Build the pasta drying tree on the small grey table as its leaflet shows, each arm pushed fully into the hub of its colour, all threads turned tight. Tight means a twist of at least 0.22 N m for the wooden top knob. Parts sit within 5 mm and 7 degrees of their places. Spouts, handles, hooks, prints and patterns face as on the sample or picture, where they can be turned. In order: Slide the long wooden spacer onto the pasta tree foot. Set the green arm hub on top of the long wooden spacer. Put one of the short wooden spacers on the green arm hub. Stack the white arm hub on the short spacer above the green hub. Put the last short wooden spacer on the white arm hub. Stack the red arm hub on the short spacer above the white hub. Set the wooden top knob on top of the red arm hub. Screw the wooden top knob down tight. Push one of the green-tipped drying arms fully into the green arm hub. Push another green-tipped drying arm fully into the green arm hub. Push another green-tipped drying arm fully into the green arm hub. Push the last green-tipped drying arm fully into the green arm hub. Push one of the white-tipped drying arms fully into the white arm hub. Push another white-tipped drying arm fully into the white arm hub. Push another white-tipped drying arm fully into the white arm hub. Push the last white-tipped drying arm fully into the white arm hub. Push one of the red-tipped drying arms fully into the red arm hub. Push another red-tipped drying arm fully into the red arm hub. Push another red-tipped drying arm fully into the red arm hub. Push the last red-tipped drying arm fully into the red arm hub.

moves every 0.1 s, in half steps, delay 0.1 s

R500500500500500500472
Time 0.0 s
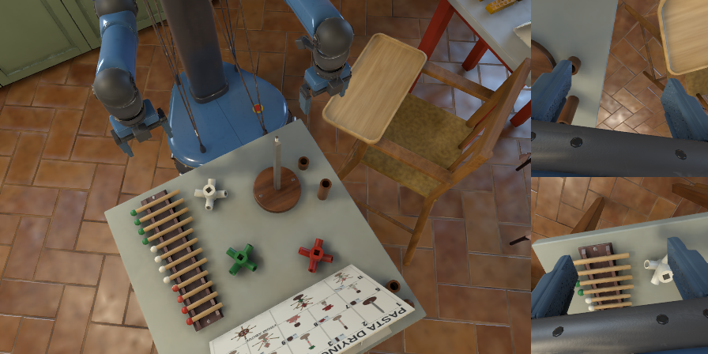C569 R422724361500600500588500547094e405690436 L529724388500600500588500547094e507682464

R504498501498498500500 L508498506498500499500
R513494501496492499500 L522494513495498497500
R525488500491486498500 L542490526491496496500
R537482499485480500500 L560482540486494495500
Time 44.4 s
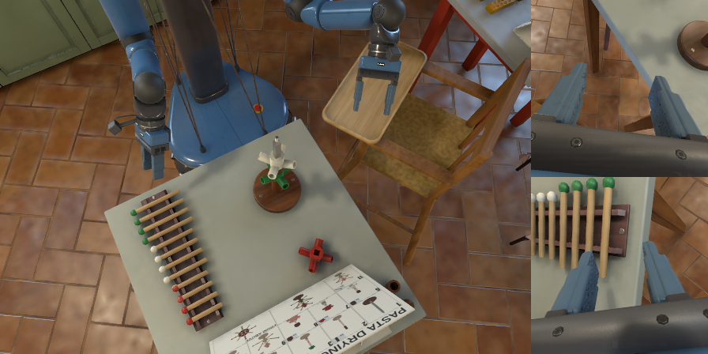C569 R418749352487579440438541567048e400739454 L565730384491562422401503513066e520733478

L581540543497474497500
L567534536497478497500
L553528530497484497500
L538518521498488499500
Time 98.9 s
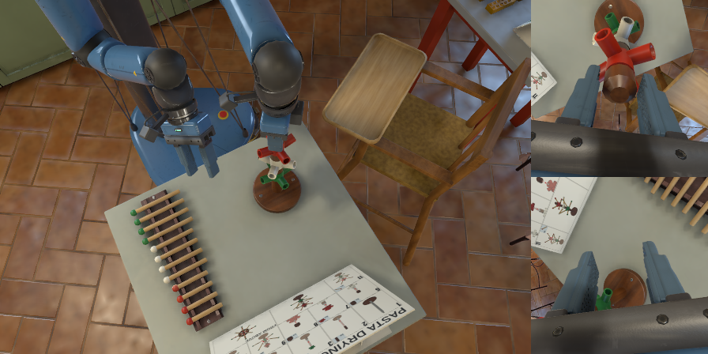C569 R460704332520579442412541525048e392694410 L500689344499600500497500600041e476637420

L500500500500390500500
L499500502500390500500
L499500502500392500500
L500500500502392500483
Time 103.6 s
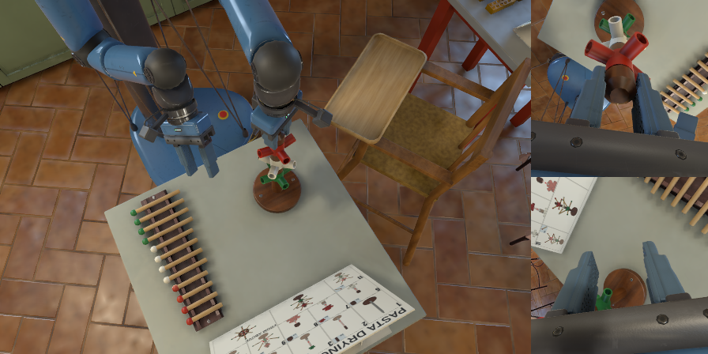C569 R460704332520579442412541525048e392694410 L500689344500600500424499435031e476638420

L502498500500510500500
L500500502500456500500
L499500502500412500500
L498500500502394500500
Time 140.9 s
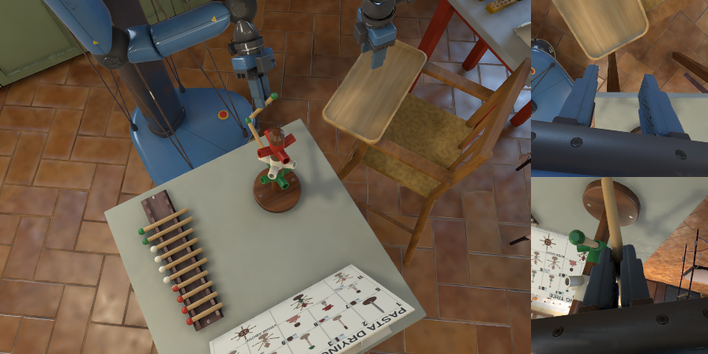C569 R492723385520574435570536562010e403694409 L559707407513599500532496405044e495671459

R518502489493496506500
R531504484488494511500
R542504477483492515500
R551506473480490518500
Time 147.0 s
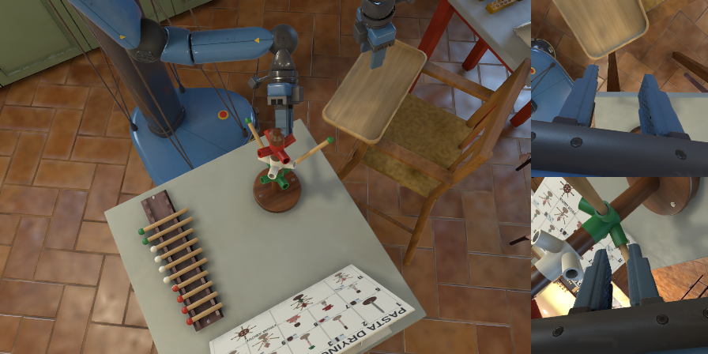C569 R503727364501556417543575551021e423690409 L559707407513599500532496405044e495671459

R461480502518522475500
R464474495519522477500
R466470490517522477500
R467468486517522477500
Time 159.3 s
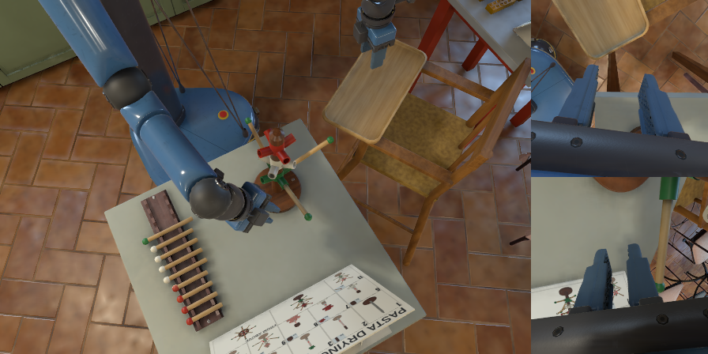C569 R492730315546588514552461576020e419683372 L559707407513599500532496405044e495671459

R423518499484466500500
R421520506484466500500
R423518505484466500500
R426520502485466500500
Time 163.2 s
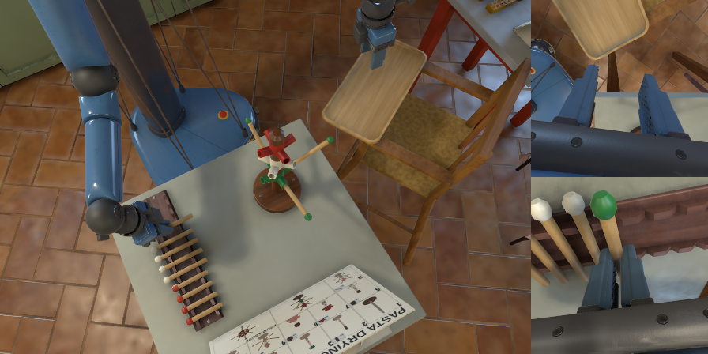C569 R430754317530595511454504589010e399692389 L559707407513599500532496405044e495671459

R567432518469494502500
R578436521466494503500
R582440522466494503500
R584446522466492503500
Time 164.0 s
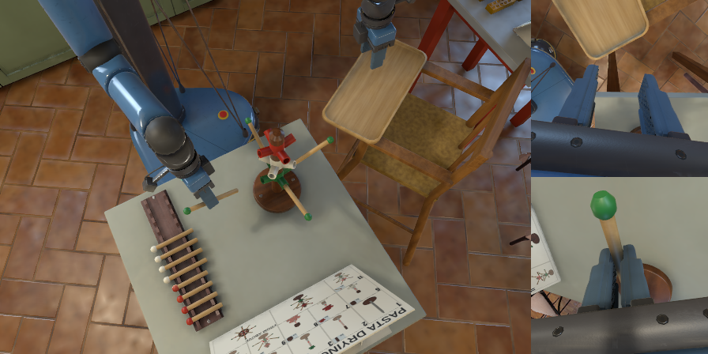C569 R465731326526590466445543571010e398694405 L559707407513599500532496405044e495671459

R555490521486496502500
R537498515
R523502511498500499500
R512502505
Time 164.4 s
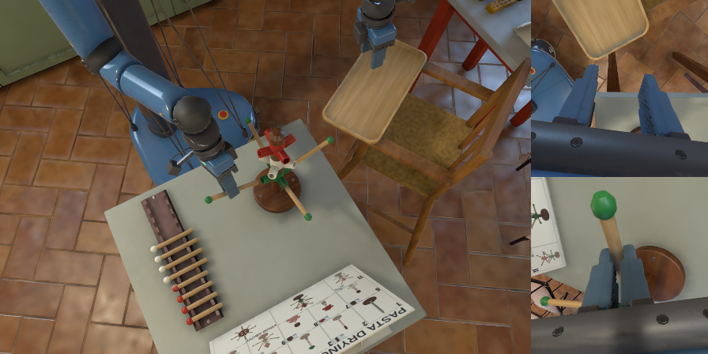C569 R474730330526588460444547568010e399694404 L559707407513599500532496405044e495671459

hold
hold
R502502501500500500495
R507504502500500500495
R512504505500500500495
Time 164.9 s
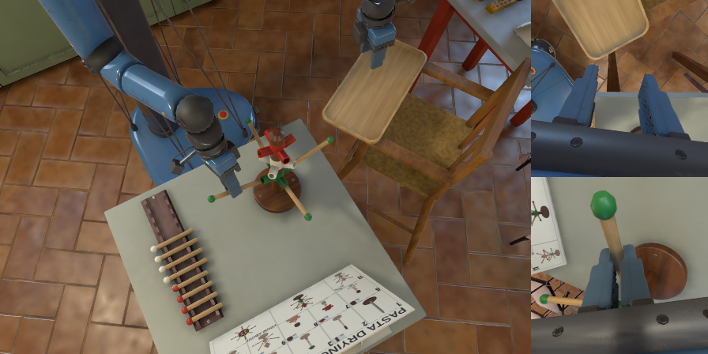C569 R475730330526588460444548568010e400694404 L559707407513599500532496405044e495671459

R515504509
R515506511
R517506510
R519508512
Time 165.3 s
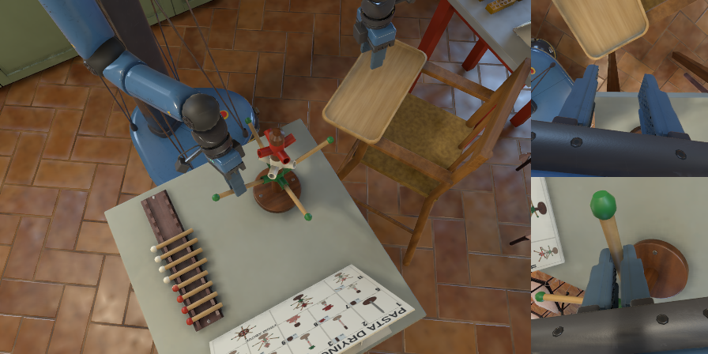C569 R478731332526588460444548568010e401694403 L559707407513599500532496405044e495671459

R523510511502498500500
R524510512
R524510512
R524510512
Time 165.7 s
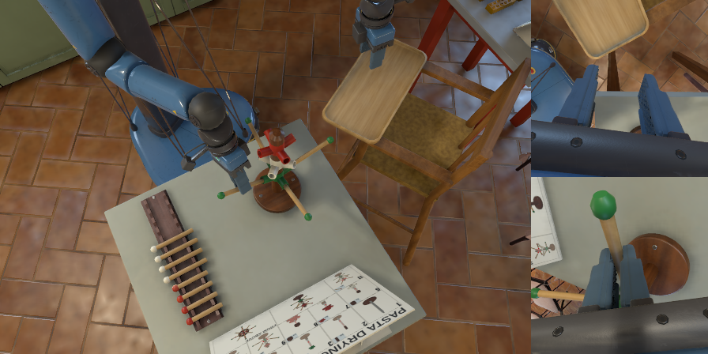C569 R481733333526588460444547568010e402694403 L558706407513599500532496405044e495671459

R526510514
R526512514
hold
hold
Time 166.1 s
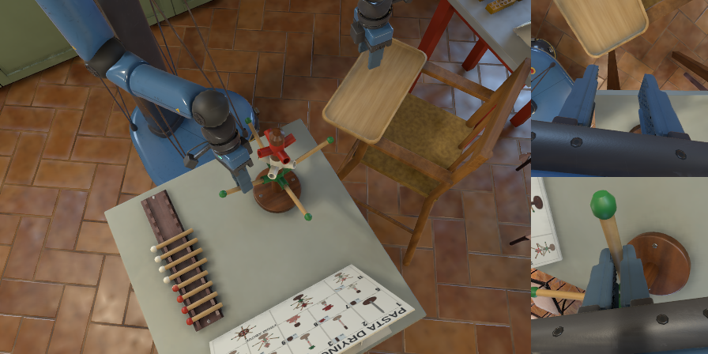C569 R481732334525588459444548568010e403693402 L557706406513599500531496405044e495671459

hold
R514506505504498499510
R504502501
R504502501501496498500
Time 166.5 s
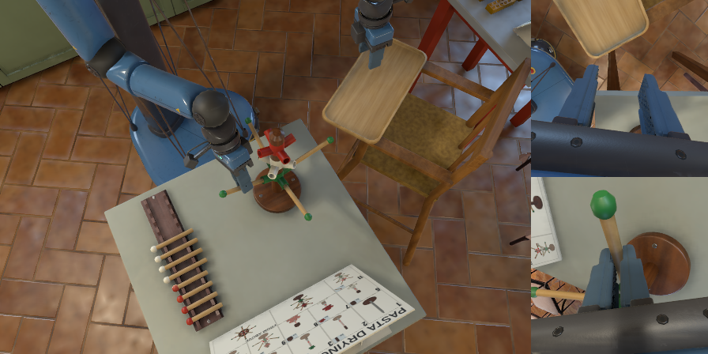C569 R481732334524588459444547568010e403694403 L558706407513599500532496405044e495671459

hold
R500498502
R496494501
R494486508
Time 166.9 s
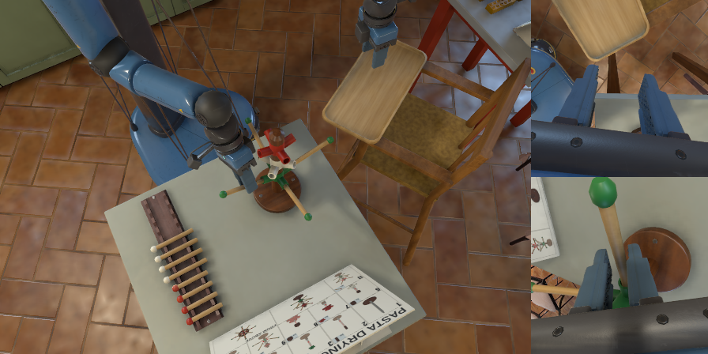C569 R483732334526588460443547567020e402694403 L560707408513599500532496405044e495671459

R496476516
R489466521502500500500
R476458521506502499500
R455458511508502498500
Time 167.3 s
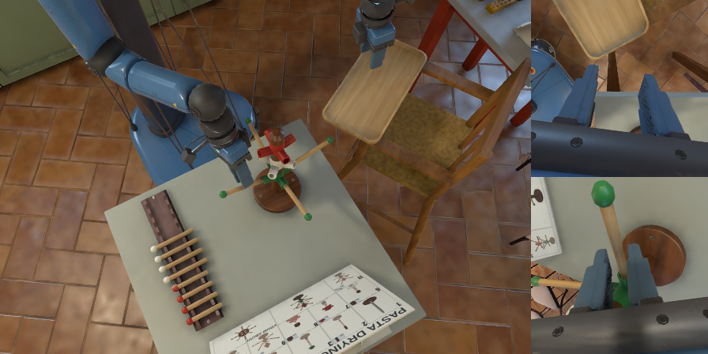C569 R480726337527588461444547568020e400694404 L559707407513599500532496405044e495671459

R439462497512502499500
R431472474515504500500
R430484454517506502500
R434500436521506503500
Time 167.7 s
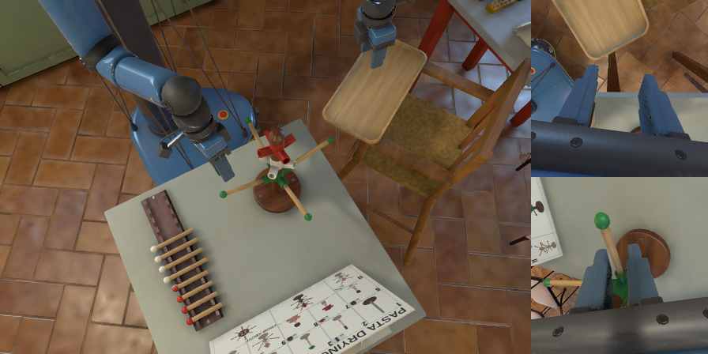C569 R466719335526591469446541573020e398694404 L559707407513599500532496405044e495671459

R439516425522506505500
R447534421522506505500
R453546423522506505500
R458554424520506505500
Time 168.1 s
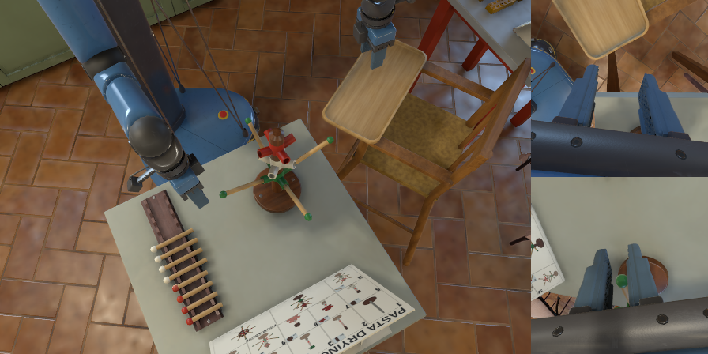C569 R454724318523596484448526582020e403692392 L559707407513599500532496405044e495671459

R460560426518506506500
R465564428518506506500
R472568431516506506500
R475568436514506507500
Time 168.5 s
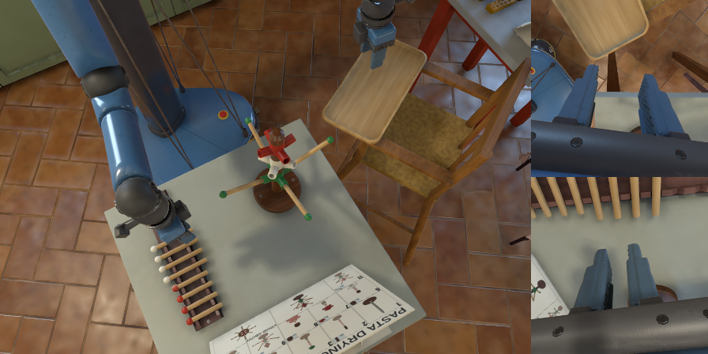C569 R445738302519598498451511587020e407687376 L559707407513599500532496405044e495671459

R477566444514506505500
R483558459509504504500
R489550472505502503500
R494536485
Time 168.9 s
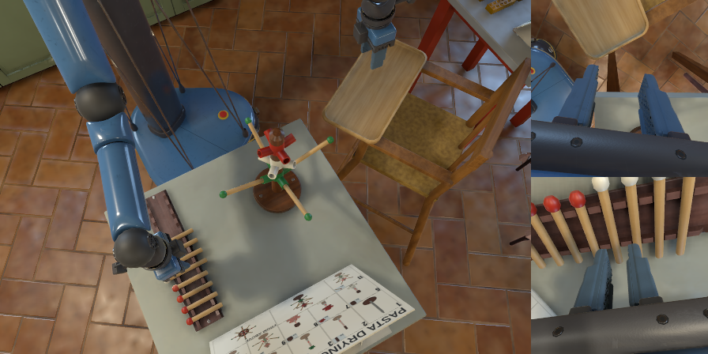C569 R441752291516598507454501589020e409680361 L559707407513599500532496405044e495671459

R499522494500500502500
R500510500
hold
R500500500
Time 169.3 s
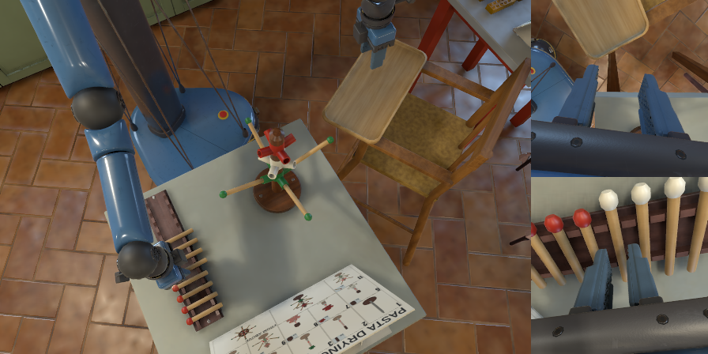C569 R441757290515599508454500589020e410679359 L559707407513599500532496405044e495671459

hold
R500500500
R500508500
R500518500
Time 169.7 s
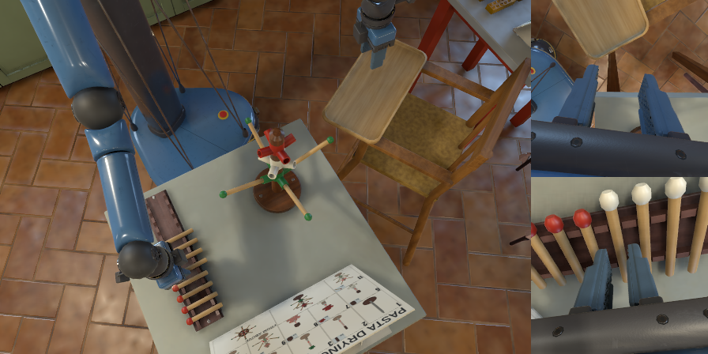C569 R441757290515599508454500589020e410678359 L559707407513599500532496405044e495671459

R500526500
R500528500
R500524500
R500516500500502500489
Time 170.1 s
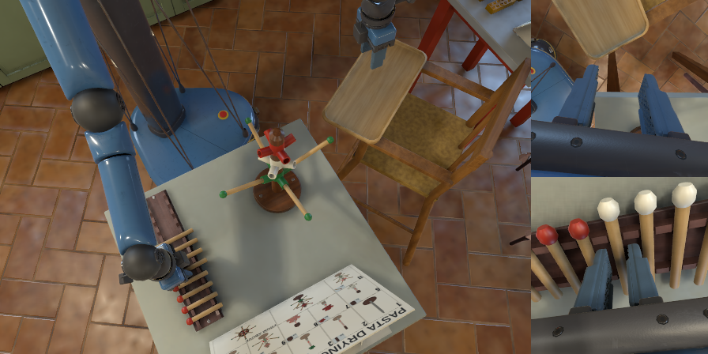C569 R441763290515599508454500589020e410677356 L559707407513599500532496405044e495671459

R498510500
hold
hold
R500500500
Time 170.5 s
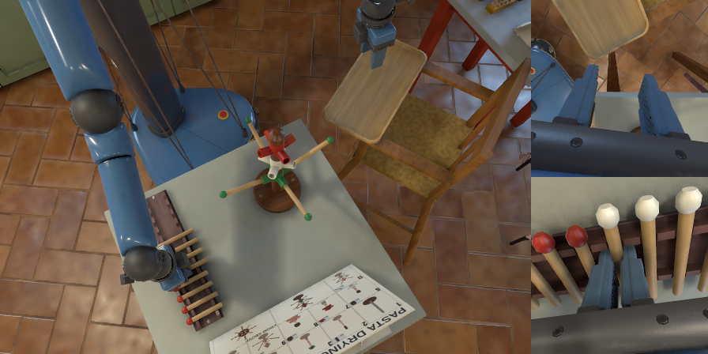C569 R441765290515599508455500589010e411676356 L559707407513599500532496405044e495671459

hold
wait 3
R500484500
R502468501
R505460513500510498500
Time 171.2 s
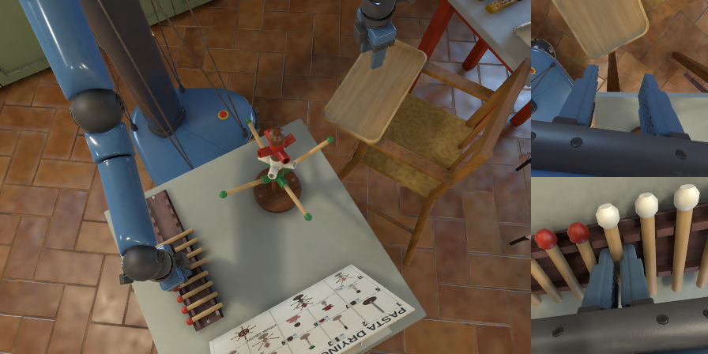C569 R441761290515599508455500589010e410677358 L559707407513599500532496405044e495671459

R508458525500520498500
R512460538500528498500
R517464543499534496500
R519474549501536496500
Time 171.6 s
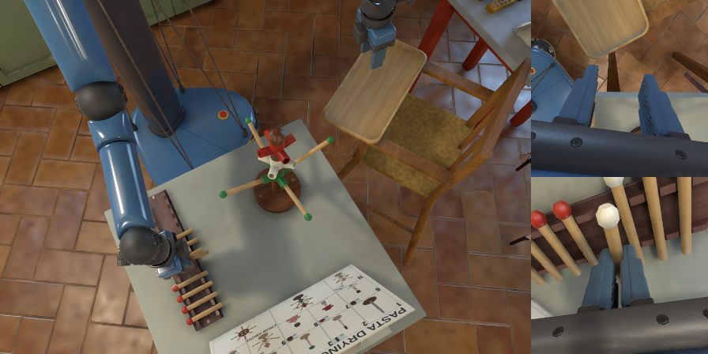C569 R443753297518598503473502596010e408685370 L559707407513599500532496405044e495671459

R517478549503538495500
R515482550503538495500
R513484552502536493500
R512486555502536493500
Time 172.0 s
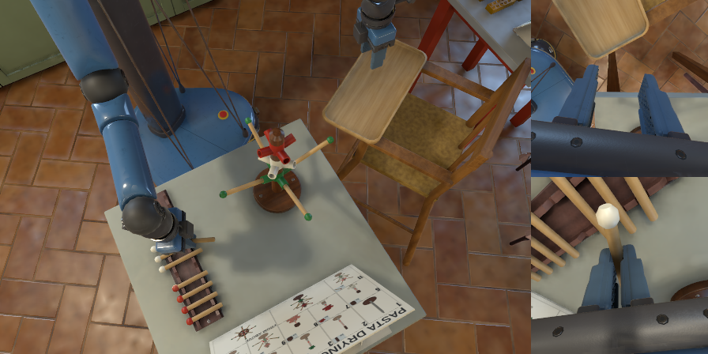C569 R447748308522597499502501600010e405690383 L559707407513599500532496405044e495671459

R512488555504538491500
R510490555506538490500
R510490555506536490500
R511492553506536490500
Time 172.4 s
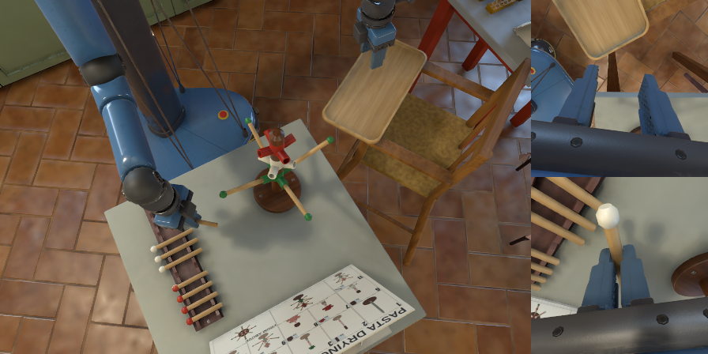C569 R449746320528596495530496595010e400693396 L559707407513599500532496405044e495671459

R511492553505536488500
R514490554505534488500
R513490552507534488500
R517488549509534485500
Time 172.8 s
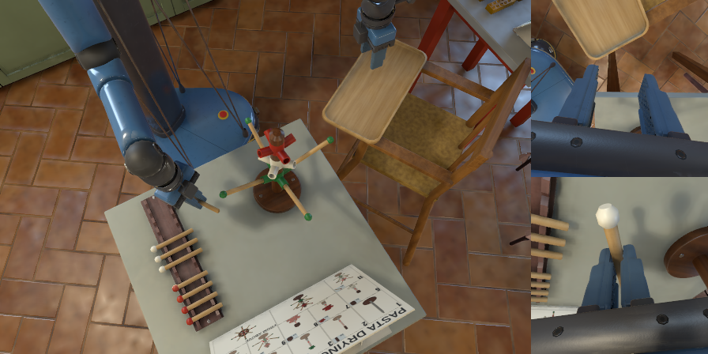C569 R452744332534593490554489583010e395694408 L559707407513599500532496405044e495671459

R519488549509534485500
R523484548509534485500
R524482545511534485500
R526478545510532483500
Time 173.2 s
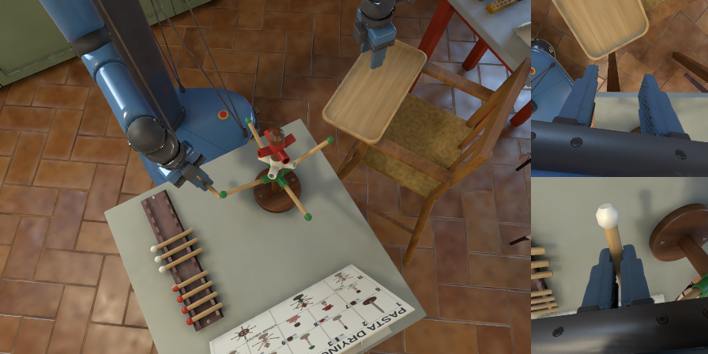C569 R457740342541590486572477565010e389693417 L559707407513599500532496405044e495671459

R529474542510532483500
R533468541512532481500
R535462541512530481500
R537456540512530481500
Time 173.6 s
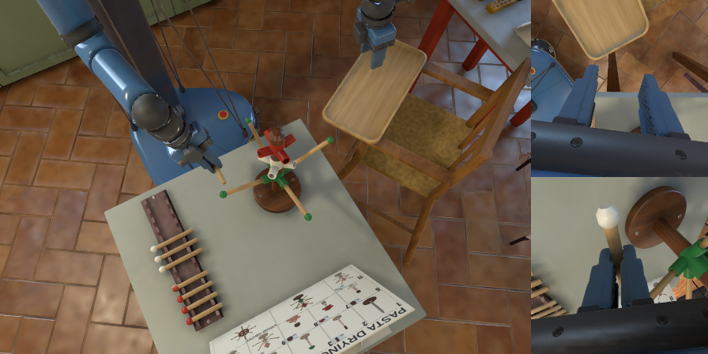C569 R464733352550585482581462544010e383692422 L559707407513599500532496405044e495671459

R540450537513530480500
R544448536513528478500
R548446535513528478500
R552446532514528476500
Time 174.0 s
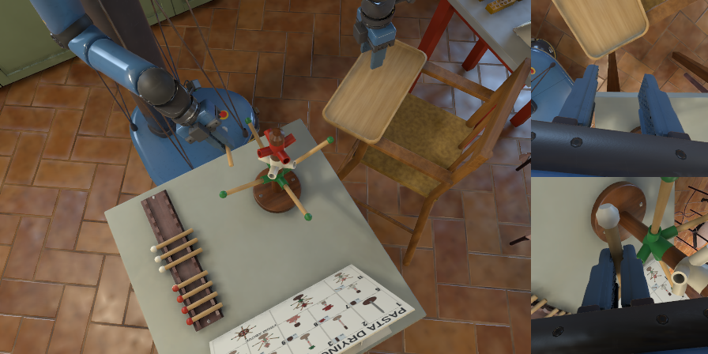C569 R474722360558578478581446521010e378691421 L559707407513599500532496405044e495671459

R553450530516526475500
R554456527518524475500
R558462526519522477500
R558470524519522477500
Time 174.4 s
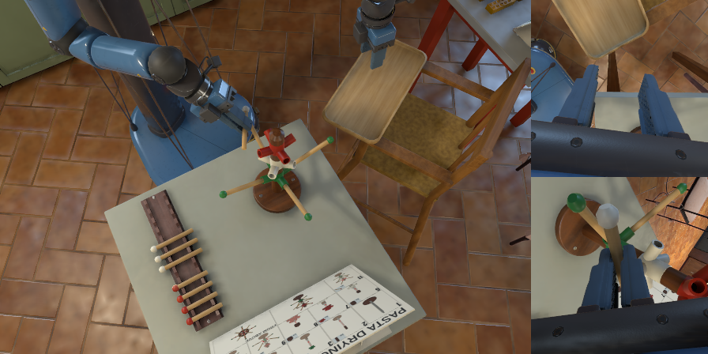C569 R486712366567570476572430499010e379692416 L559707407513599500532496405044e495671459

R557480522521522476500
R559488522523520476500
R559492520523520476500
R555498515521518476500
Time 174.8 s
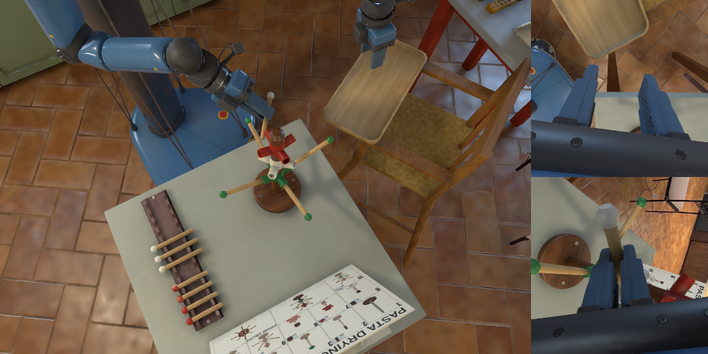C569 R500709371575561474556421476010e383693412 L559707407513599500532496405044e495671459

R550504510521516478500
R540506504520512480500
R531510498515508486500
R518510489510506491500
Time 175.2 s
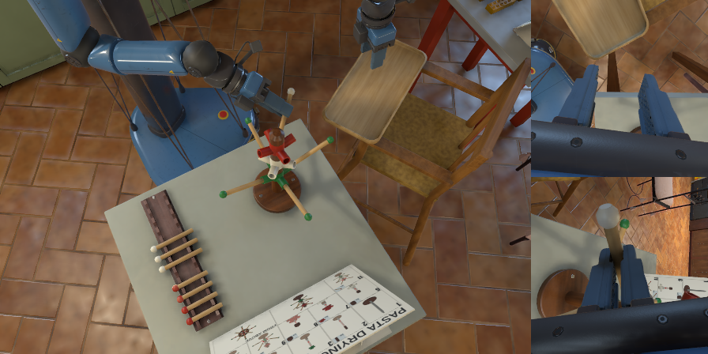C569 R509711372581553475541418459011e387694410 L559707407513599500532496405044e495671459

R507506486505504495500
R499504490
hold
hold
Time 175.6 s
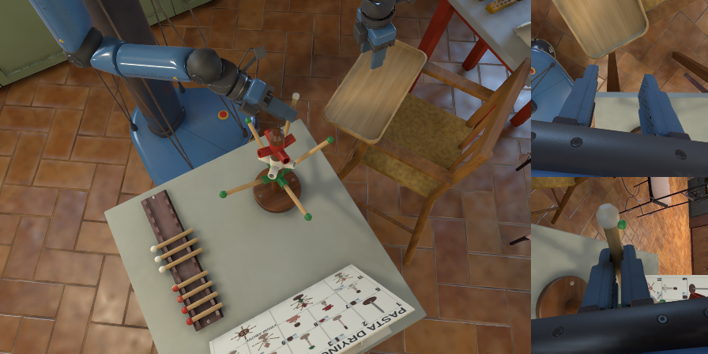C569 R510712369582552475539418457011e387694410 L559707407513599500532496405044e495671459

hold
L497504488498500499460
L492510475496498499460
L485520456494496500460
L482526439491496496500
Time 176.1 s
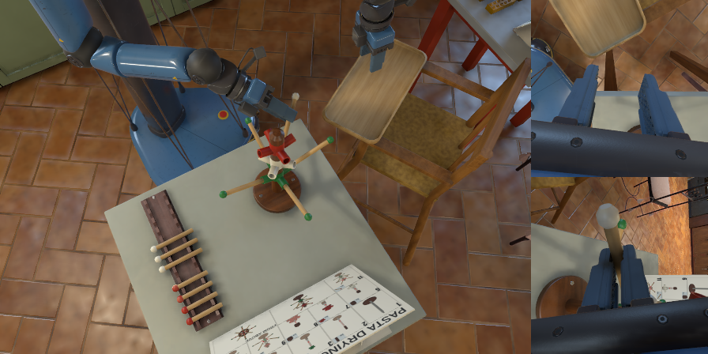C569 R510712370582552475539418457011e387694410 L558708403513599498533494406044e494670457

L476532423488496495460
L472536416486496495500
L469536413487496497500
L466536414487496497500
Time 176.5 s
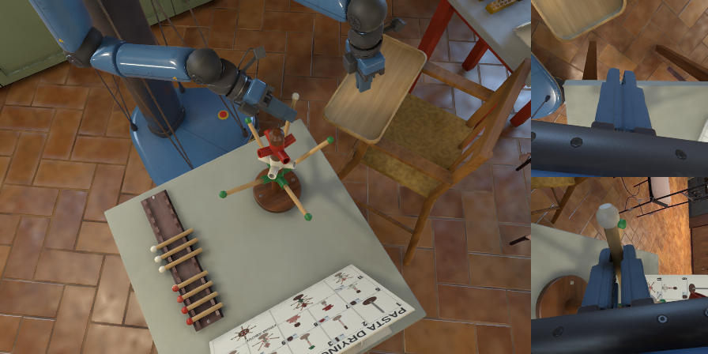C569 R510712369582552475539418457011e387694410 L552716386516598491535485408000e491668451

L464534423487496497500
L464532433489496497500
L468526446493496498500
L469518460496498499500
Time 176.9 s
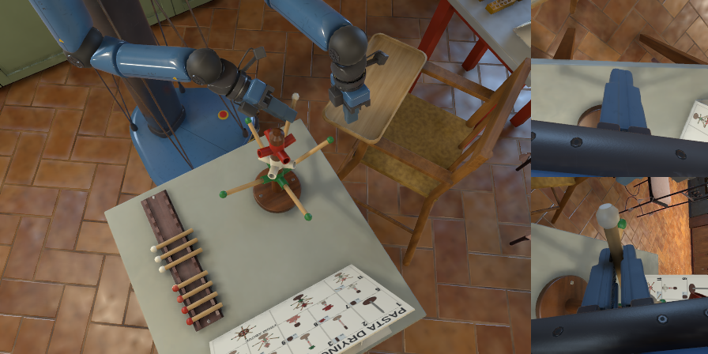C569 R510712369582552475539418457011e387694410 L544724370518597483538478410000e488665445

L475512475496500499500
L484508487
L493504496
hold
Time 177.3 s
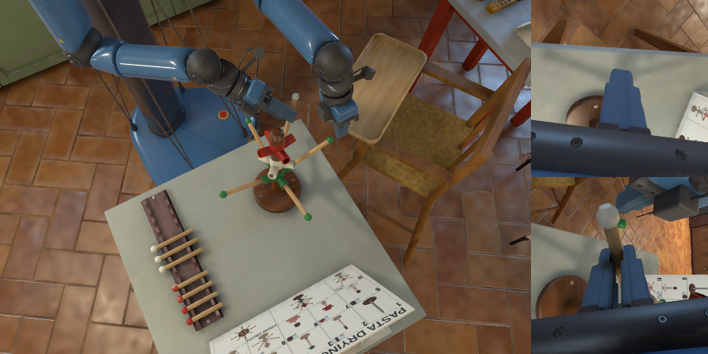C569 R510712369582552475539418457011e387694410 L540726365519596482538475411000e486664443

hold
L495500497
L490502494
L488504493
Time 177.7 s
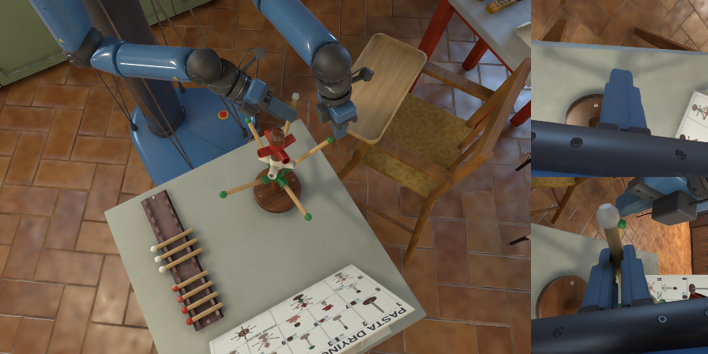C569 R510712369582552475539418457011e387694410 L539727365519596481538475411000e486664443

L488504495
hold
L493502498
hold
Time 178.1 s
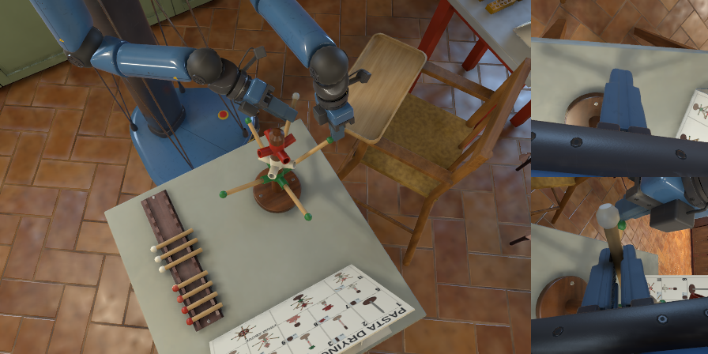C569 R510712370582552475539418457011e387694410 L538727364519596482539475411000e485664443

hold
L488504495
L483506492
L481506490
L476508488
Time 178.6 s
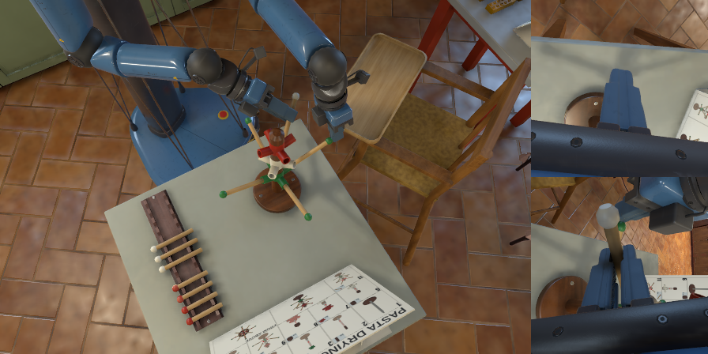C569 R510712370582552475539418457011e388694410 L537727364520596482539475411000e485664443

L471510485
L467512484
L465512484
hold
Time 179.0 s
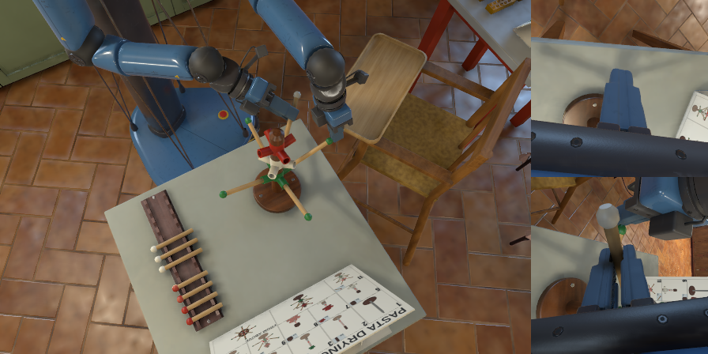C569 R511712371581552475539418457011e388694410 L538728364522596482539475412000e484664442

hold
L479506491
L491500498
L508492508
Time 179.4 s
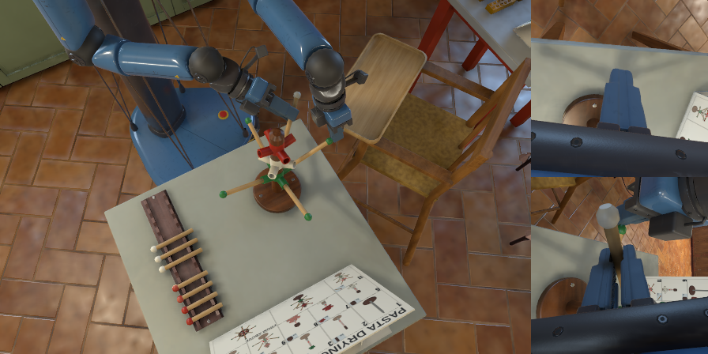C569 R510712370581552474539418457011e387694410 L538728364521596482539475411000e484664442

L525488525
L538486552497502505500
L541490578493502506500
L532494593491502506500
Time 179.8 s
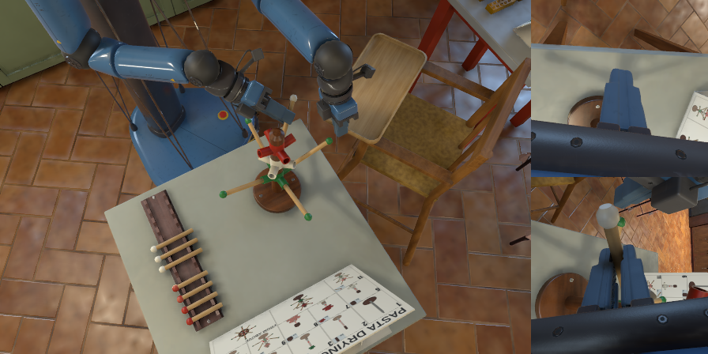C569 R509712368582552475538418457011e387694410 L542725371518596480538475411000e486670450

L520500596491504504500
L511502582493504504500
L503502561495502503500
L500500541
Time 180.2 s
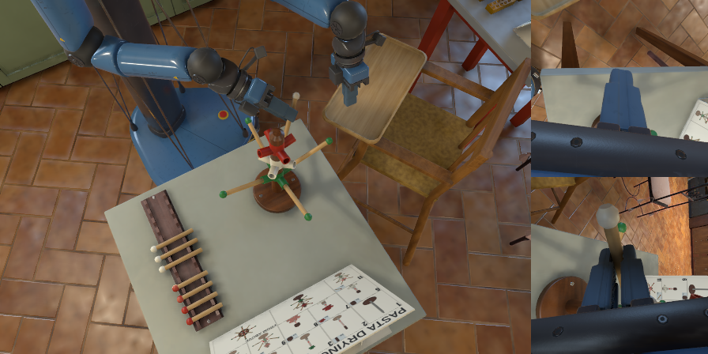C569 R510712370582552475539418457011e387694410 L548725391514595474537470412000e484679465

L501502527
L503502512500500502500
L501502504
hold
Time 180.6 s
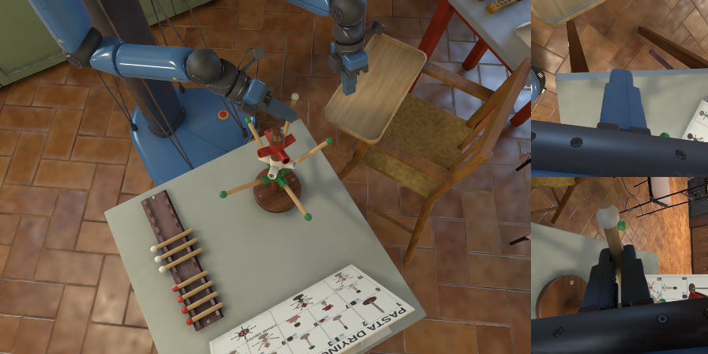C569 R510712369582552475539418457011e387694410 L548725395513595473537470412000e484681467

hold
hold
hold
R500500498500500500495 L500498500
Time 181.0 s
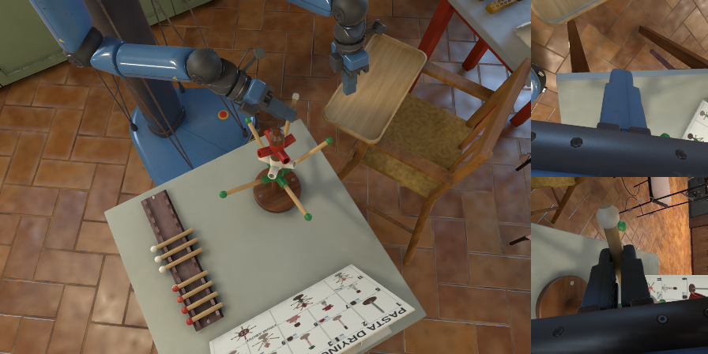C569 R510712369582552475539418457011e387694410 L547725395513595473537470412000e484681467

R499502494500500500495
R497504488500500498495
R494506483
R494506483
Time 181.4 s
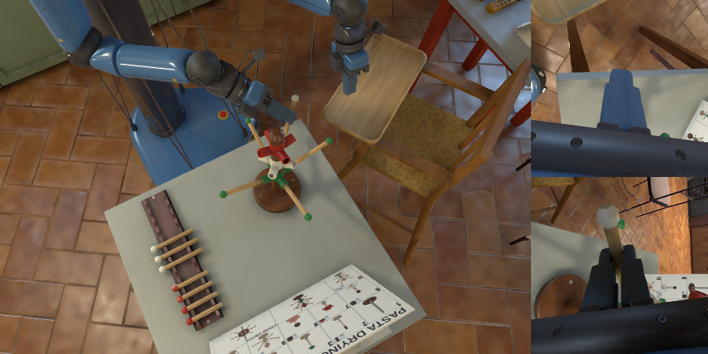C569 R509712368582551475538418457010e387694411 L548725396513595473537470412000e484681467

R493508481
R495508479
R494508477
R494508477
